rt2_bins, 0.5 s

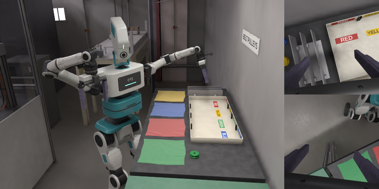R 314 -400 317, 0 0 -100, 0 100 0, 128. L 337 656 184, 27 13 -95, 51 -86 3, 128. Base. Camera 1429 -1098 844, -68 64 -36, 70 72 -5

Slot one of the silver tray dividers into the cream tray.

0 128 128 128 128 128 128 0 115 141 132 134 128 146 0 128 128 128
